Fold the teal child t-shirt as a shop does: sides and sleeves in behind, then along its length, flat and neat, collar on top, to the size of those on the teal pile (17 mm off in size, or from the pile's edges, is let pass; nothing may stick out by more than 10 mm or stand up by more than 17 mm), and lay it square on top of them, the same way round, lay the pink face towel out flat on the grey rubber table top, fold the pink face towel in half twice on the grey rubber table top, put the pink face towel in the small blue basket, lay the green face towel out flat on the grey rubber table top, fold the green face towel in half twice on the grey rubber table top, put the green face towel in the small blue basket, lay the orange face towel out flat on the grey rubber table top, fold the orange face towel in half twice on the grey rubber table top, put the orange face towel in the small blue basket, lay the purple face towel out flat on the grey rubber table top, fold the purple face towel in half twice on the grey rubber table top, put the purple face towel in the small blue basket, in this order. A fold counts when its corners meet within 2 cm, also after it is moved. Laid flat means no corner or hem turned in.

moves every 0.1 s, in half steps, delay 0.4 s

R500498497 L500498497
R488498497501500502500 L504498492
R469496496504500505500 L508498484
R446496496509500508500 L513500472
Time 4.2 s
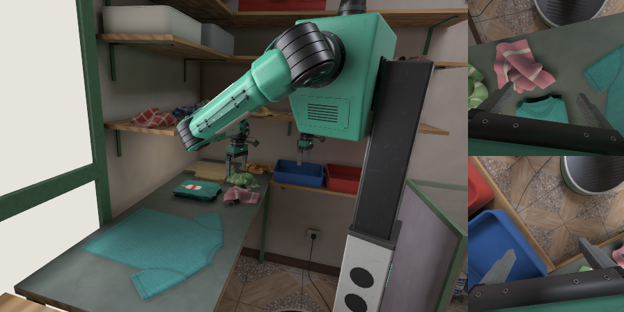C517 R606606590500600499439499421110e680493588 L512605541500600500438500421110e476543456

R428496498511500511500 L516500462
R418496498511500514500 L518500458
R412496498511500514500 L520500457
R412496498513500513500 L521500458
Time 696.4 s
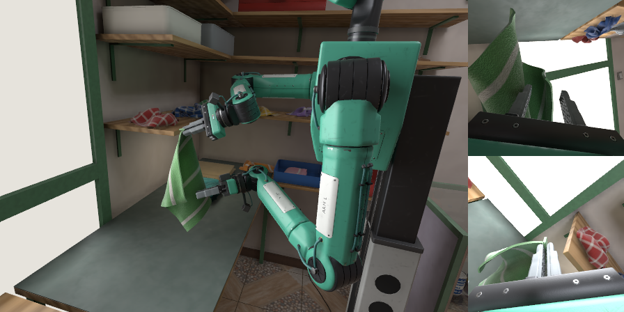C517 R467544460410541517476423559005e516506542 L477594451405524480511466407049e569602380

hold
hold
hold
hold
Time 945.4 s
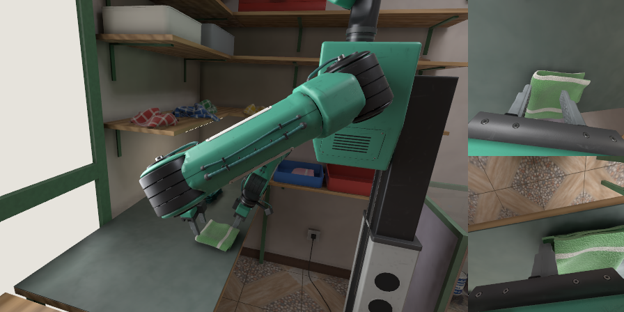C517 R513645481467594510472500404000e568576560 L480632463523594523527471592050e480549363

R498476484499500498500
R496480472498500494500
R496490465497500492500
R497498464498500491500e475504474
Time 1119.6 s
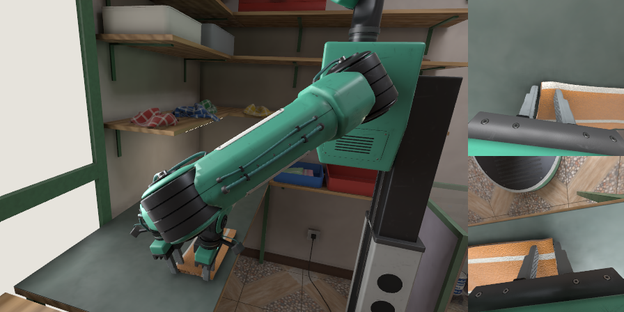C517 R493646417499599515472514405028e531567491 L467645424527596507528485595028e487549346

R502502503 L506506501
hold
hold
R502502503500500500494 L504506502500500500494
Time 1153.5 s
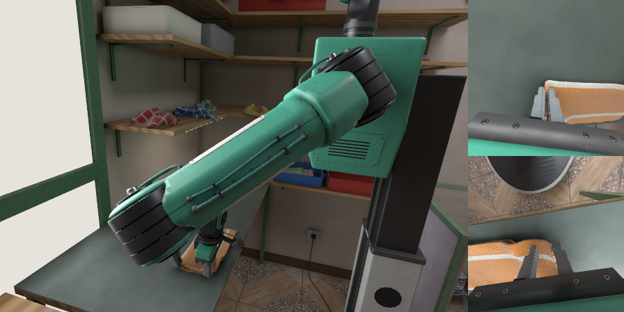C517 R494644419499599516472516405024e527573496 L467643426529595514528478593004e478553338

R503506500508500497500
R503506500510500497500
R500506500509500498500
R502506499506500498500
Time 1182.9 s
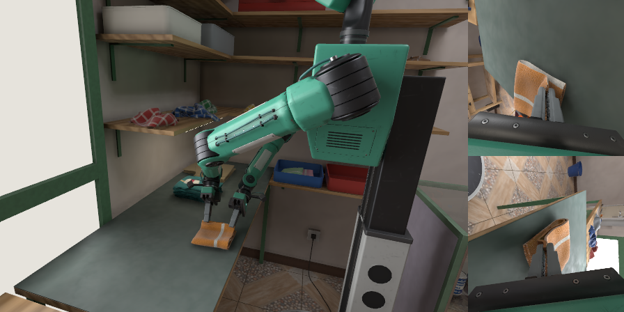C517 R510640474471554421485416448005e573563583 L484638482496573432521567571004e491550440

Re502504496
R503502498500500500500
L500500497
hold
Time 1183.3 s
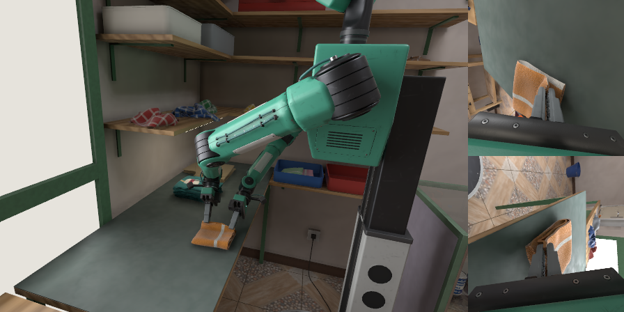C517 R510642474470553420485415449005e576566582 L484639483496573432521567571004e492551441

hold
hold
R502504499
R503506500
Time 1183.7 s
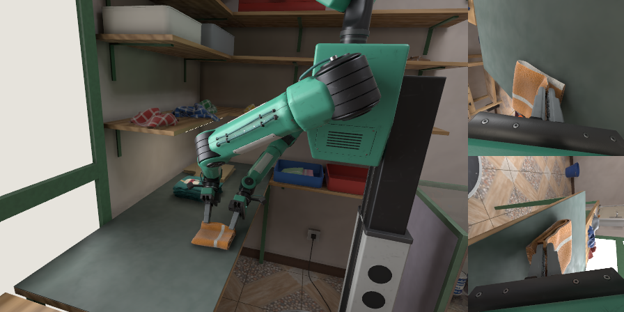C517 R510642474470552420486415450005e577567581 L484639483496573432521567571004e492551441

R503506500
R503508500
hold
R502498499500500500500
R500498500502500499500
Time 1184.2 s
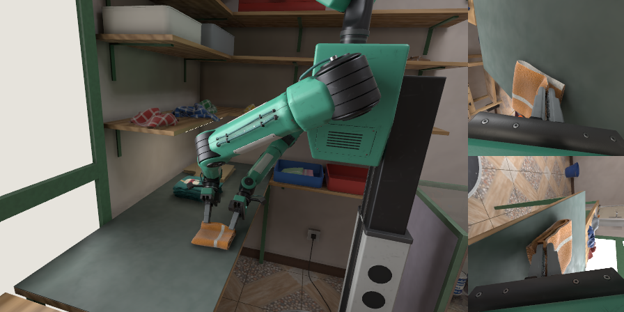C517 R510642474470552420486415450005e577568581 L484639483496573432521567571004e492551441

hold
hold
hold
hold
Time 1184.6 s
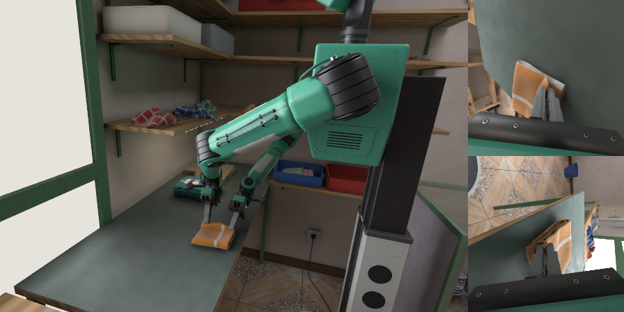C517 R510642474470551420486414451005e578568581 L484640483496573432521567571004e492551441

R502492499508500497500 L502496496
R501484502512500496500 L502492496
R498482501514500495500e424438516 L499492496
R502482496514500495500e459466506 L501492494
R501482489514500495500e499502498 L503490490
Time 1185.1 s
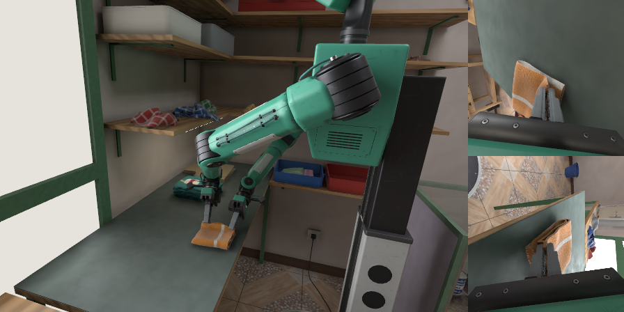C517 R510642474470552420486414450005e577568581 L484639483496573432521567571004e492551441

R498486474510500497500 L501488484
R493492465506500498500 L498490481
R491498469 L496494485
R495506481 L497500490
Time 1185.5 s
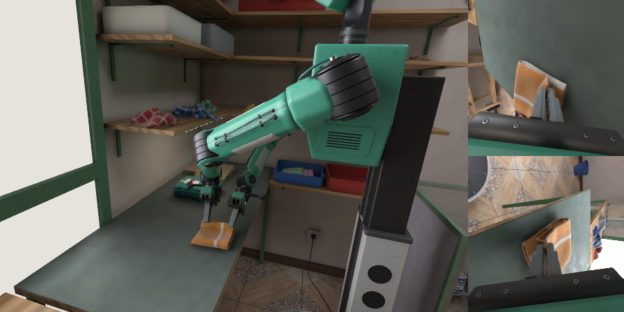C517 R509639474472560425483420442005e565557584 L483638482496573432521567571004e491550440

R501516494498500501500 L499506496
R502522503497500502500 L502510499
R505518509497500502500 L504508502
R506512511 L504506502
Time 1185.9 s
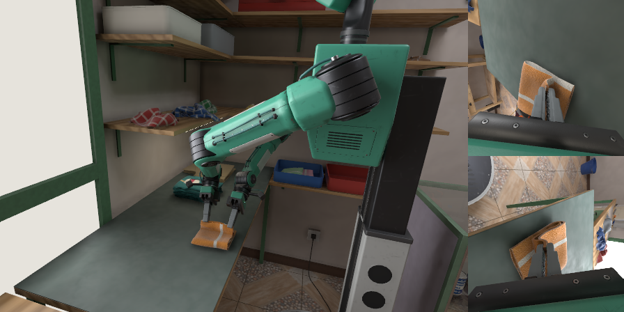C517 R508637469474564428481423439005e566563581 L483637479496573432521567571004e488549436

R506508511498500501500 L502504503
R507506512e491484507 L504502505
R507506512e492486506 L504500505
R507506512e491488505 L502500503
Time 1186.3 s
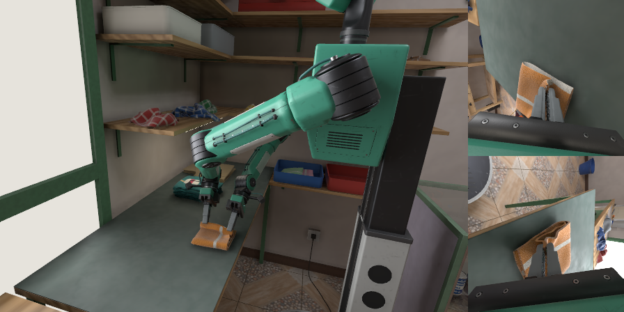C517 R508641469473562426482422440005e565562580 L483638479496573432521567571004e489550437

R508506507e491490502 L503500500
R506504501e490492500 L502500499
Re492496499
hold
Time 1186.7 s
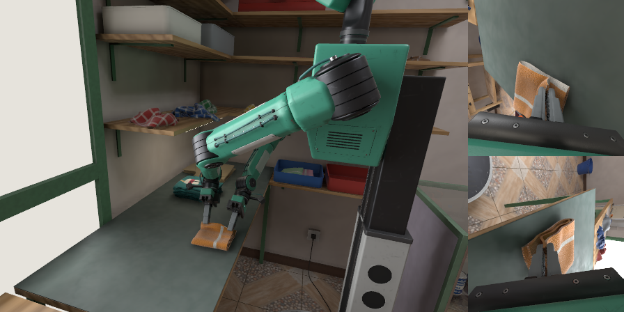C517 R509642472472561426483421441005e564560582 L483639481496573432521567571004e491551439

hold
R503500498500500500500 L503498500
R504500499 L504498502
R506500501e498496501 L502498503
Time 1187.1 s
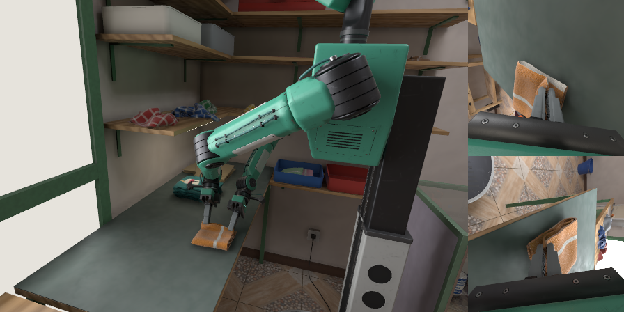C517 R509643474472561426483421441005e563559583 L483640481496573432521567571004e491551439

R505500504e504500502 L504498505
R506500505e508502504 L505498506
R506500505500500500500e510504503 L504500505
R505500506e508500504 L504500505
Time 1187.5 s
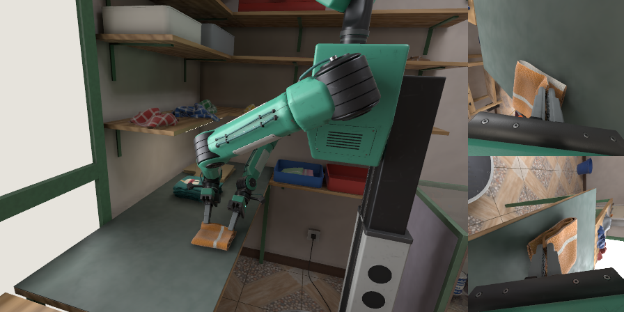C517 R509643474472561426483421442005e563558583 L484640482496573432521567571004e492551440

R505500506e504498502 L504498505
R505500504 L502498503
R504500502 L504498502
hold
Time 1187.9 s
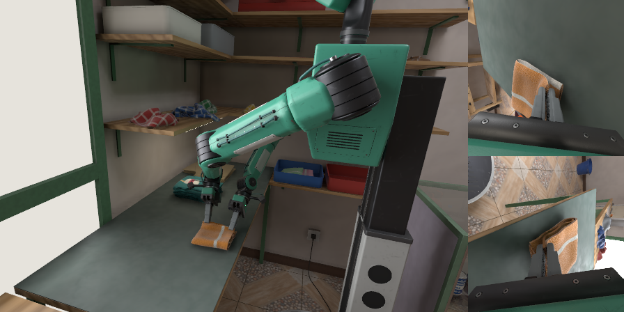C517 R510643475472560425483420442005e565559583 L484640483496573432521567571004e493552441

hold
hold
R503498498500498500509 L499498496500500500510
R502496496500498500510 L499498493500500500508
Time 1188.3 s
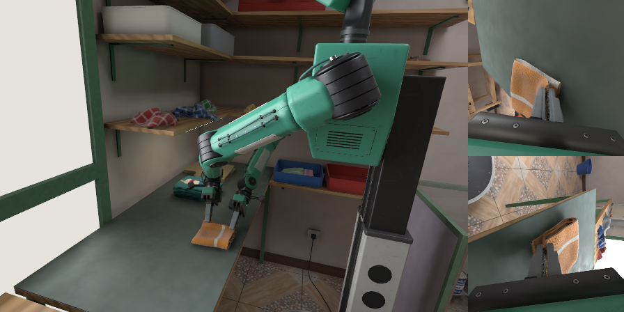C517 R510643476472560425483420442005e566558584 L485640485496573432521567571004e494552443

R502494496500500500506 L501496494
R502496499502500499500 L500494497
R502496499 L500494500
R504496502500500500503 L502494503502500499504
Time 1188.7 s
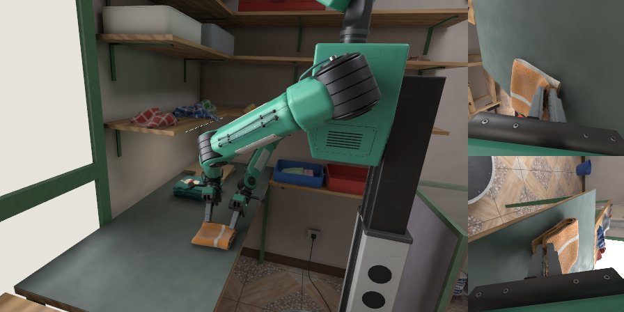C517 R510643476473560425483420443013e566558584 L485640484496573432521567571014e494552443

R505496506 L503492508
R506496511 L505492509
R506494511 L504490512
R506494508 L504490512503500500500
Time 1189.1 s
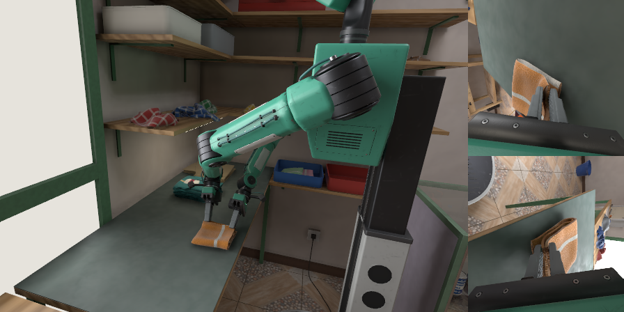C517 R510642476473560425483420442012e566558584 L484639484496573432521567571012e493551442

R506494508 L503488510
R505494509500500500503 L502486509504500499500
R505494509502500499500 L502482509504500499503
R506492511503500500500 L502478506506500498500
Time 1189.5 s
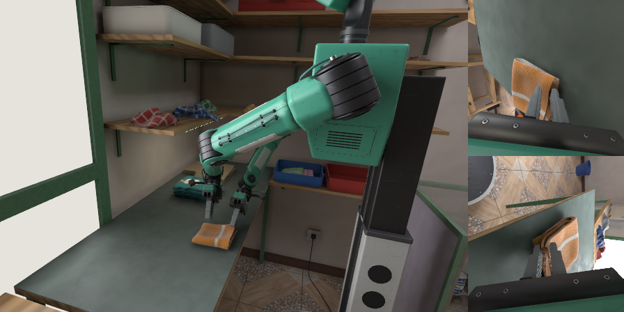C517 R511642479473560425483420443015e569558586 L485637487497574433522566572016e494551444

R507484515504500499500 L501474504510500497500
R506478518506500498500 L500470503515500496500
R505478514507500499500e484466515 L500472503512500496500
R505482506504500499503e487476510 L501478502508500497500
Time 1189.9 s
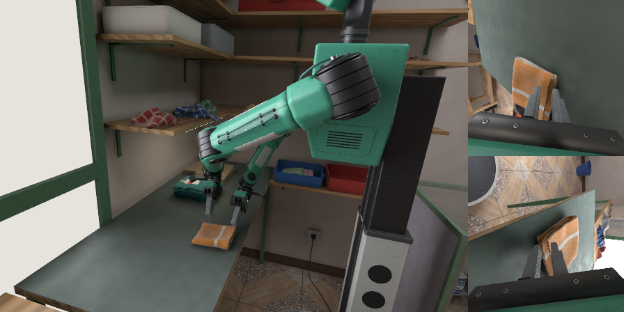C517 R512641482473560425483420442018e571557587 L485635490497576435522564573019e493549444

R504490502 L502488499504500499500
R504496499502500499500
R502496496
hold
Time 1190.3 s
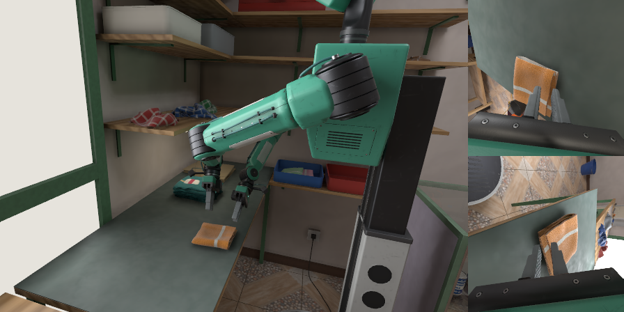C517 R513637486473563427482423439019e570551591 L485629491499581442524557579019e488546439

hold
hold
R505496494506496505500 L504496492504494502500
R509492493513492507503 L505494486508490504503e484492479
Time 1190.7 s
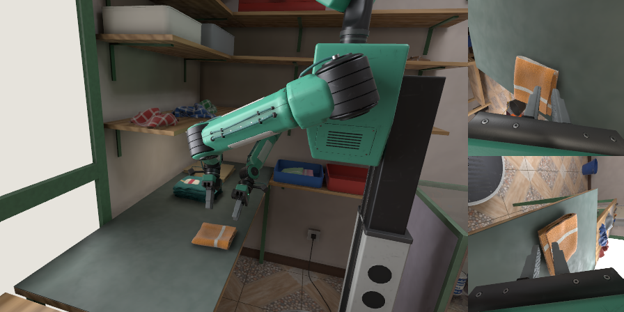C517 R513636487474564428482423438021e569549592 L485628491499582443524556580019e487545438

R513488490520490512500 L506492478509484505500
R513486487524486514500 L508490474512480506500
R514488489527486515500 L509490473513478507500
R510488490526486518503 L508490474513478507500
R510488490526486518500 L508492474512480506500
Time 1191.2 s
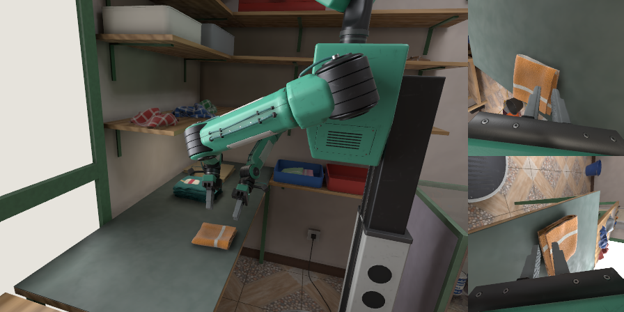C517 R514636486474566429485425436021e570550592 L486628491500583444521554581019e485544435

R511490489528484516500 L509494475512480506503
R513492487528484516500 L510496474513478507500
R513492487525486516503 L510496474513478507500
R511494489525486516500 L510496474513478507500
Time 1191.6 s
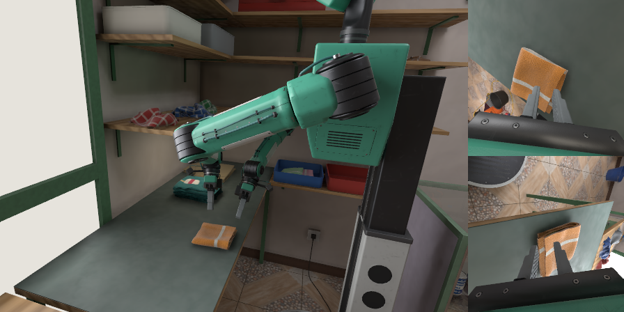C517 R517633484472576441502439421027e575555590 L487626485504589454504546589022e479544424

R511498489525486516500 L510498474513480507503
R513500487528486516500 L510500474515480506500
R513500487528486516504 L510500474515478506500
R513500485525484516500e477516480 L510500474513478507500e497502454
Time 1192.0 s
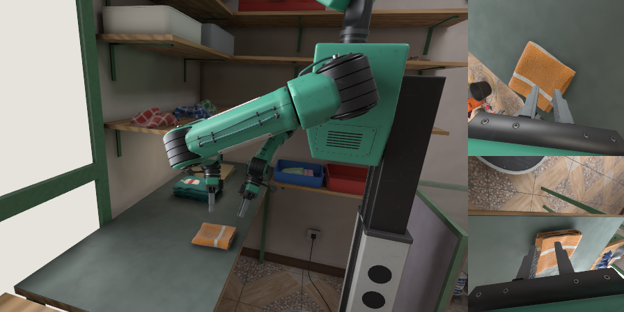C517 R519631482468583453518457412030e575558588 L489625480505593463487537592025e476544413

R513500485525484516500e476514478 L510500474513478507500e497500454
R513500487528486516500 L512500476513478507500
R513498485528486516504 L512500476513478507504
R513498485525486516500 L513500475513478507500
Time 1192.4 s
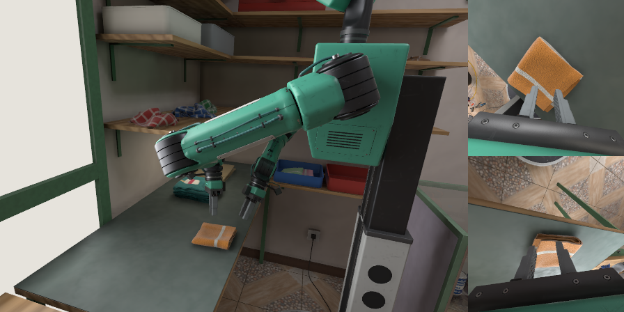C517 R521631480463586465530475408034e573562584 L491625475505596473473527592028e475546401

R513498485525486516500 L512500476513478507500
R513498485525486516500 L513502477515478506500
R512498486526486518504 L513502477515478506503
R512500486528484516500e473516465 L513500477513478507500
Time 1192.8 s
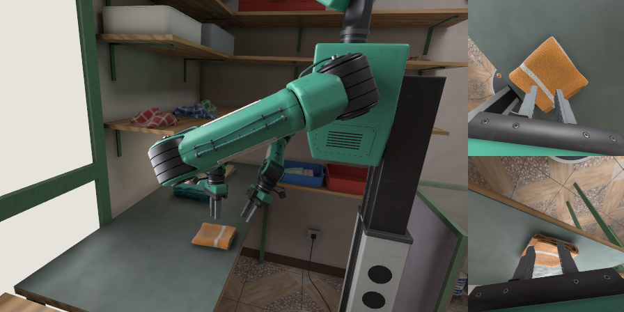C517 R524631477454586479544501410038e568567578 L493625469503599485454514588032e475546390

R513498485527484515500e470514465 L511500479513478507500
R511498484525486516500e477514464 L512502480513478507500
R511498484525486516504e481516462 L512502480513478507500
R512500486527486515500e481514462 L514502482513480507500
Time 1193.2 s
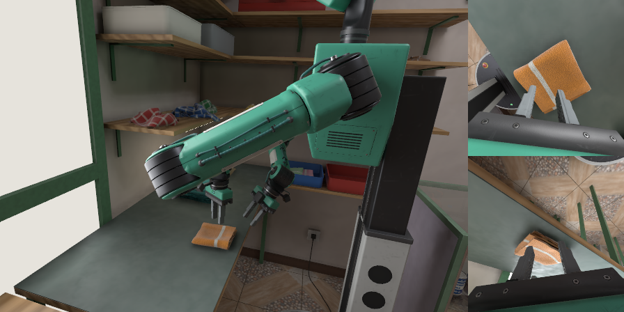C517 R526631474445583490552524418042e565571571 L496626464499600496439502579035e477548379

R512500486528486516500e481514462 L514502482513480507503
R509504485526486518500e481514462 L514506482512480506500
R509508485525486516500e486514463 L515510483511482507500
R509510485525486516500e503520468 L513512485512482509500
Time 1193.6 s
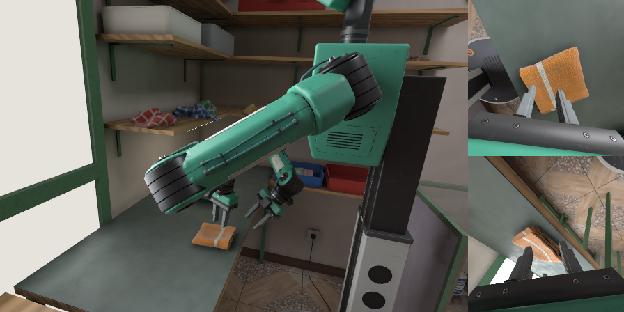C517 R528631471436577499556546431046e560575563 L498626460493600506427491568035e480551369

R511512484525484516504e518526471 L513514485513480507500
R511514484525484516500e526530475 L516514485512480506500
R509516485526486518500e529528475 L515514486512480506500
R509516485526486518500e529526475 L515518486512480506500
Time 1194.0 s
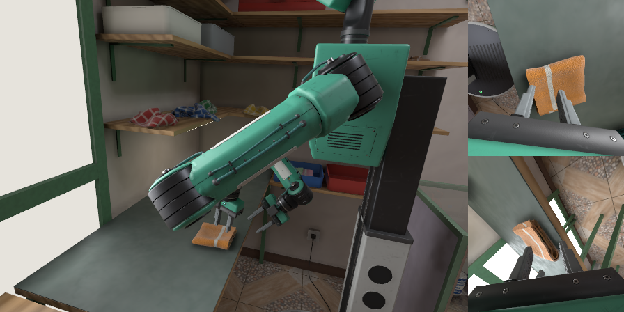C517 R530632468427568506556565448046e556578555 L501628456487598514418481555038e485554362

R509516485525486516500e528522478 L515518486511482507500
R509514488521488511500e523518484 L513514490509486505500
R505510491513492507503e517512489 L509508495506490505500
R502504496505496504500
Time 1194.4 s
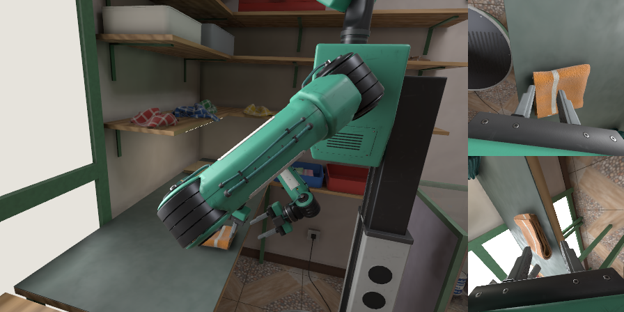C517 R532636464418556509551580469050e561584548 L503631453479596521412472539038e491559355

L503500500
L501500502500500500500
R503500500
L503498500
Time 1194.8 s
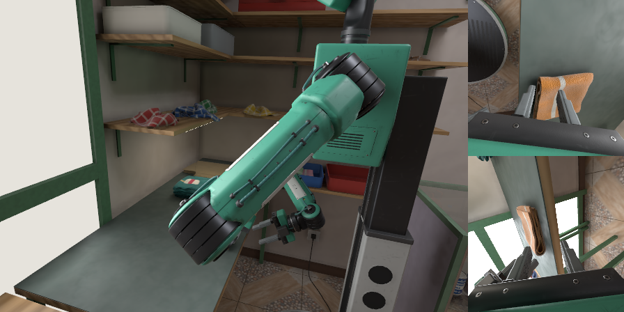C517 R533639461412547510545588486053e566588544 L506634451473593525410466527038e496562351

hold
hold
hold
hold
hold
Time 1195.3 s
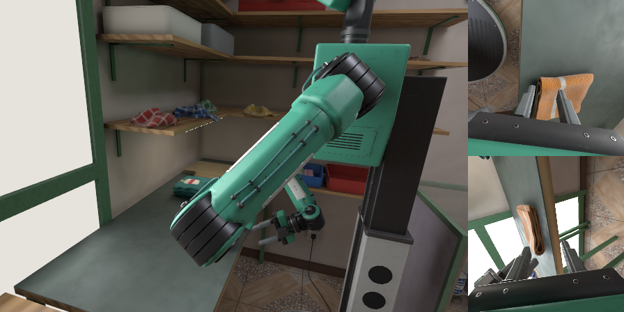C517 R533639461412546509545588487053e566588544 L506635451472593525410466527038e496563351

R501500504 L501498502
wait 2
L500508500
L500518500500500497500
L499528498499500496500
L496534498499500496500
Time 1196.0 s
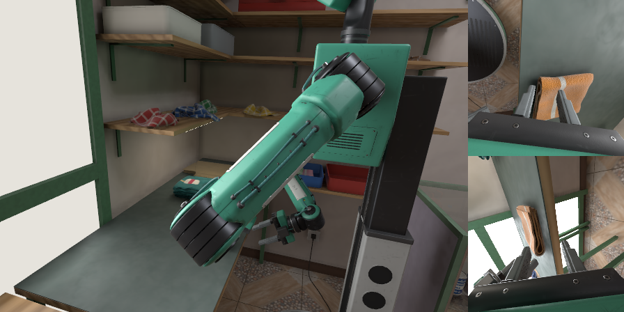C517 R533639462412546509545588487053e566588545 L506635451472593525410466527038e496563351

L499528498499500496500
L500520500
L500510500499500498500
hold
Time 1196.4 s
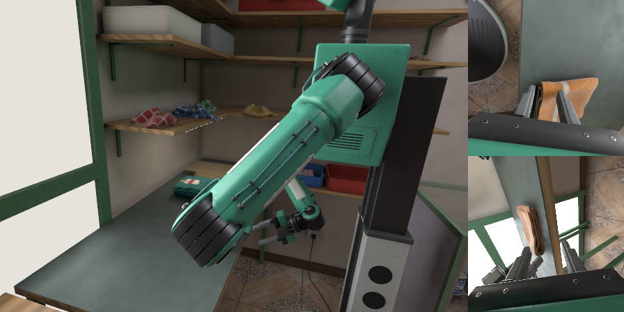C517 R533639462412546509545588487053e566588545 L505640450474594524409468527038e497563351

hold
hold
hold
L501502502
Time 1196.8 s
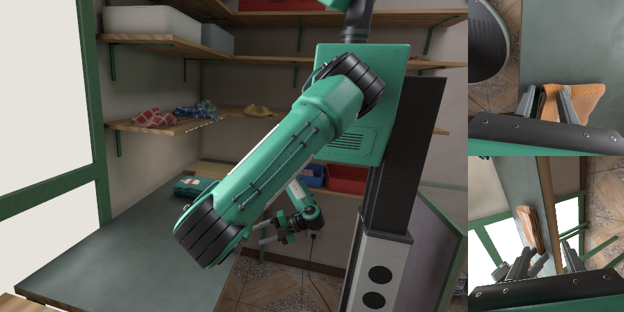C517 R533639462412546509545588487053e566588545 L504644450476594524408470527038e497564352

L501504502
L501504502
hold
L501502502500500500503
L501504502500500500503
hold
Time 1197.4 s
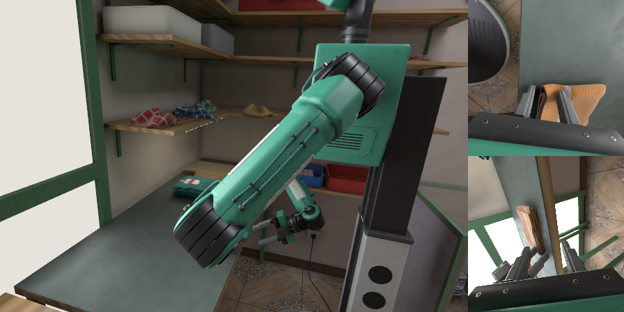C517 R533639462412546509545588487053e566588545 L504644451476594524408470527038e497565352

R501500502
hold
hold
hold
hold
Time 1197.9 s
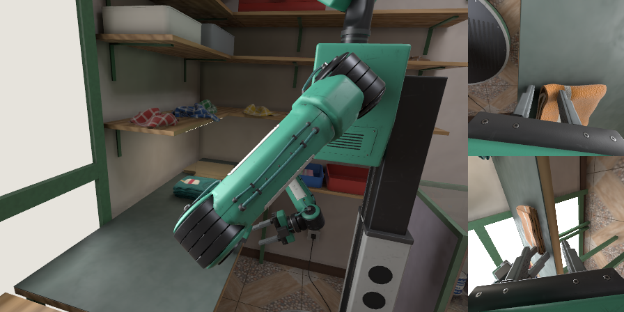C517 R533639462412546509545588487053e566588545 L504644451476594524408470527040e497565352

L500502500501500504494
L497502502502500509500
L495502504502500509494
L492500503503500508500
L494498502504500505493
L495500504
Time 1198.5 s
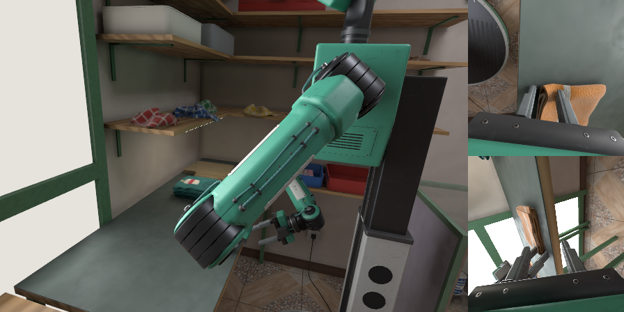C517 R533639462412546509545588487053e566588545 L504645451475594524409469527034e498565352

R503498500 L495498504498500501494
L494498502
L494498502500500500493
L494500502
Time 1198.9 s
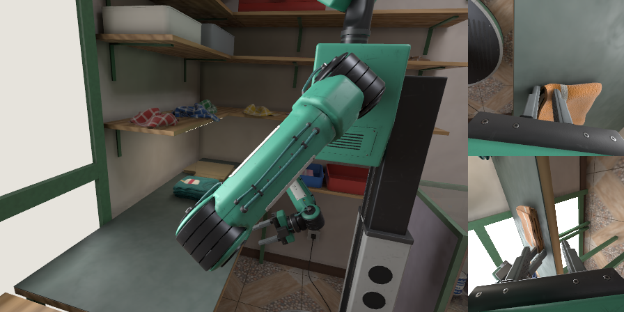C517 R533639462412546509545588487053e566588545 L502645451471592526410464526022e498566352

L495500504501498502496
L495500504
L497504502500500500500
L498504501
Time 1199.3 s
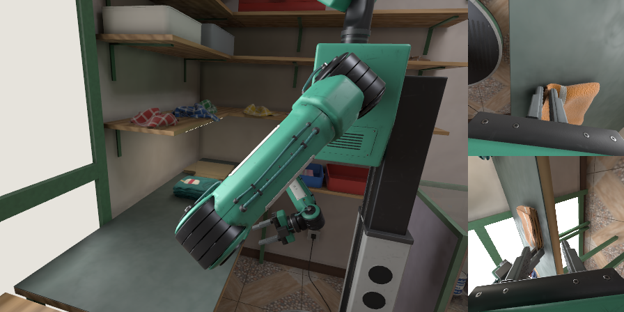C517 R533639462412546509545588487053e566588545 L501644451471592525410464527011e498565352

L498502501498500501497
L498502501498500501504
L501504502500500500504
hold
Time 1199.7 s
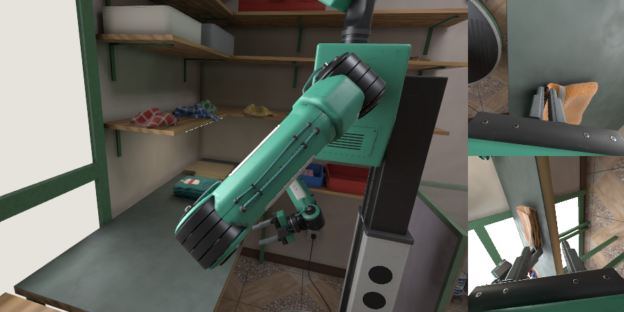C517 R533639462412546509545588487053e566588545 L501644452471592526410464526008e498565352

hold
hold
hold
hold
L502504499501500507500
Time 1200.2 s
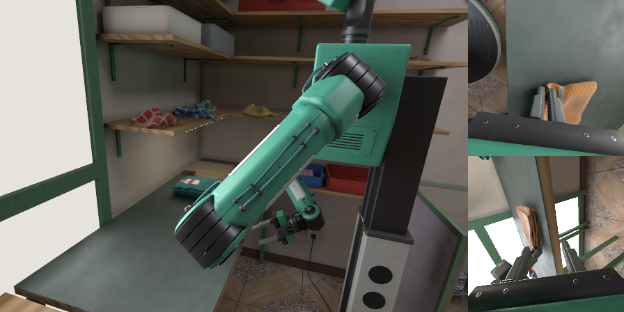C517 R533639462412546509545588487053e566588545 L500643452470592526411464526007e498565352

L502502499504500515500
L504500499506500524500
L506498498507500528500
L508496497509500531500
L511496494509500531500
L516496488508500529500
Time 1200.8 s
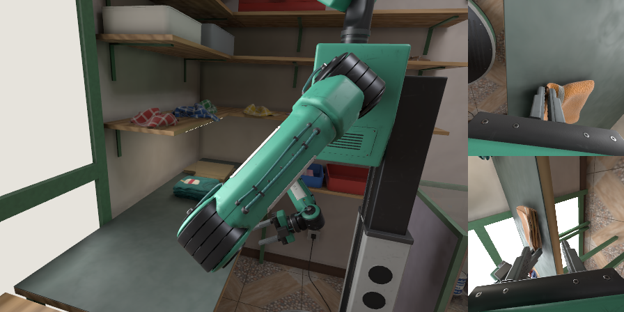C517 R533639462412546509545588487053e566588545 L500643452464589527413457525006e499566351

L518494484508500527500
L516496482507500525500e521510488
L515496481507500522500
L514498482506500521500
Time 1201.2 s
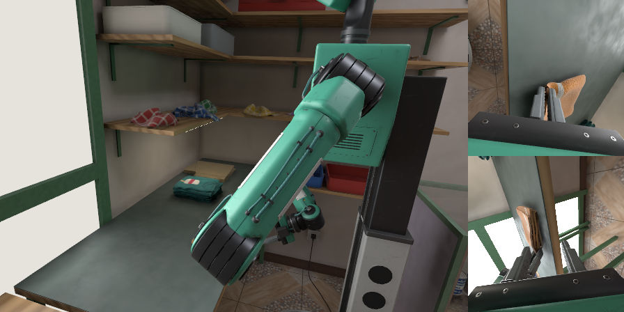C517 R533639462412546509545588487053e566588545 L502643451445577532425438522006e505571349

L514500482505500519500
L515500486504500515500
L510498490503500508500
L506500495501500504500
